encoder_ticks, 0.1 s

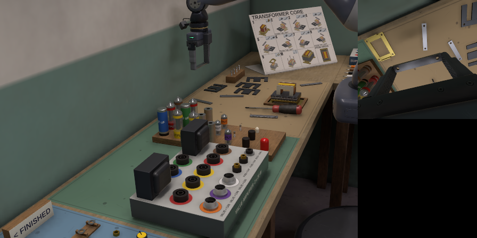R joints -9 55 50 0 75 12, 654 95 967, 0 1 -100, -6 -100 -1, 95. Torso joints 516. Base. Camera 29 1418 1329, 45 -81 -37, -89 -46 -7
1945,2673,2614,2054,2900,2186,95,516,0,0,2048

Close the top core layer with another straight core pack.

1945,2673,2614,2053,2900,2187,86,516,1,-8,2048
